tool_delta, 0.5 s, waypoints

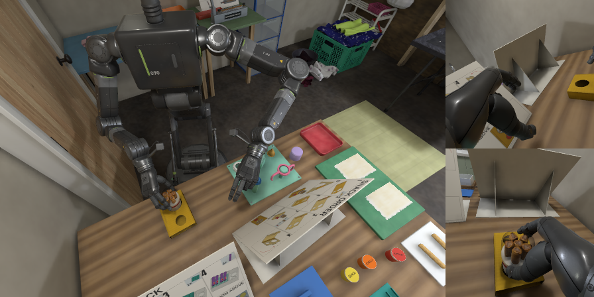R -236 735 301, 51 84 -18, -2 -19 -98, 65, tips 15 10 125, 24 96 127, 6 85 126, -11 43 56, -22 41 51. L 17 679 301, -36 83 -43, 21 52 83, 82, tips 15 3 123, 21 -95 126, 4 -94 125, -10 -38 59, -21 -37 54. Base. Camera 830, -3 81 58, 100 4 0

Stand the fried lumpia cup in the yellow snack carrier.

R488496519500500500485t500514499i500498501m500491498r500500500l500500500 L500500500500500500499t499500500r500500500l500500500 B500500500
